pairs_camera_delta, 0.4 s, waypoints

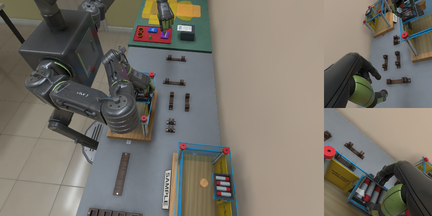R -93 -85 845, -3 55 83, 100 6 0, 44, tips 15 18 124, 23 76 126, 6 76 125, -9 40 66, -21 39 60. L 6 -436 981, 1 62 79, -33 -74 59, 13, tips 16 -27 124, 15 -66 125, 6 -43 74, -10 -40 66, -22 -39 59. Base. Camera 892, 3 -55 -83

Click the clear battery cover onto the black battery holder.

R: position x=+1 y=+2 z=+2 rotation rx=-0.2 ry=+0.3 rz=-0.2 grip=-15 thumb thumb_x=-1 thumb_y=+4 thumb_z=+0 index index_x=+0 index_y=+1 index_z=+0 middle middle_x=+0 middle_y=+0 middle_z=+0 ring ring_x=+0 ring_y=+0 ring_z=-1 little little_x=+0 little_y=+0 little_z=-1 | L: position x=+0 y=+0 z=+0 thumb thumb_x=+0 thumb_y=+0 thumb_z=+0 index index_x=-1 index_y=+1 index_z=+0 middle middle_x=+0 middle_y=+0 middle_z=+0 ring ring_x=+0 ring_y=+0 ring_z=+0 little little_x=+0 little_y=+0 little_z=+0 | base forward=+0 left=+0 turn_left=+0.0
